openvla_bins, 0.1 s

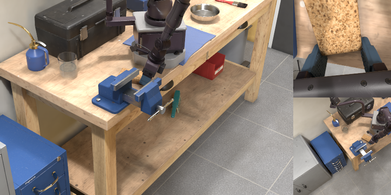R 1 -81 2003, -34 70 63, 28 -56 78, 61. Camera 1138, 2 -81 -59

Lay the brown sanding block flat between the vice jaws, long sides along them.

128 123 125 128 127 127 140
